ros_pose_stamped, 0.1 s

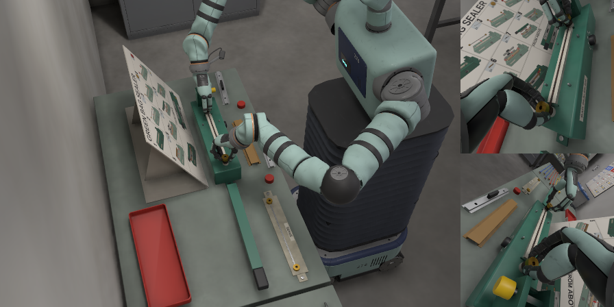R 517 -146 92, 0 0 -100, 17 99 0, 14, tips 14 24 104, 18 51 106, 4 52 105. L 519 77 91, 0 1 -100, -77 64 1, 14, tips 12 -26 104, 18 -54 105, 3 -52 105. Base. Camera 743 1011 1245, -16 -62 -76, -96 28 -3
right_pose: {position: {x: 0.5174, y: -0.1463, z: 0.0919}, orientation: {x: -0.083, y: -0.997, z: 0.000, w: 0.001}}
right_gripper: {position: 0.0143}
right_thumb: {thumb_x: 0.0142, thumb_y: 0.0244, thumb_z: 0.1045}
right_index: {index_x: 0.0180, index_y: 0.0506, index_z: 0.1057}
right_middle: {middle_x: 0.0038, middle_y: 0.0519, middle_z: 0.1048}
left_pose: {position: {x: 0.5186, y: 0.0770, z: 0.0912}, orientation: {x: -0.425, y: 0.905, z: 0.005, w: 0.001}}
left_gripper: {position: 0.0144}
left_thumb: {thumb_x: 0.0122, thumb_y: -0.0263, thumb_z: 0.1041}
left_index: {index_x: 0.0180, index_y: -0.0543, index_z: 0.1054}
left_middle: {middle_x: 0.0031, middle_y: -0.0524, middle_z: 0.1052}
base: {forward: 0.0000, left: 0.0000, turn_left: 0.000}

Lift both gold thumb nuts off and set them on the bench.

right_pose: {position: {x: 0.5183, y: -0.1470, z: 0.0914}, orientation: {x: 0.160, y: -0.987, z: 0.000, w: 0.002}}
right_gripper: {position: 0.0003}
right_thumb: {thumb_x: 0.0131, thumb_y: 0.0346, thumb_z: 0.1024}
right_index: {index_x: 0.0174, index_y: 0.0449, index_z: 0.1038}
right_middle: {middle_x: 0.0039, middle_y: 0.0503, middle_z: 0.1042}
left_pose: {position: {x: 0.5189, y: 0.0749, z: 0.0907}, orientation: {x: -0.631, y: 0.776, z: 0.003, w: 0.001}}
left_gripper: {position: 0.0001}
left_thumb: {thumb_x: 0.0148, thumb_y: -0.0343, thumb_z: 0.1024}
left_index: {index_x: 0.0170, index_y: -0.0493, index_z: 0.1034}
left_middle: {middle_x: 0.0032, middle_y: -0.0502, middle_z: 0.1047}
base: {forward: -0.0001, left: 0.0001, turn_left: 0.000}
